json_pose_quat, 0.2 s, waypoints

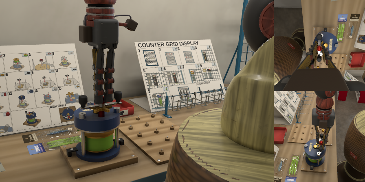R 406 -97 190, 0 0 -100, 80 -59 0, 17. Camera 84 472 385, 36 -89 -28, -93 -38 2
{"arm": {"position": [0.406, -0.097, 0.190], "rotation": [0.000, 0.893, 0.451, 0.002], "gripper": 0.017}}

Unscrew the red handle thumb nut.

{"arm": {"position": [0.405, -0.097, 0.191], "rotation": [0.001, 0.760, 0.650, 0.001], "gripper": 0.010}}
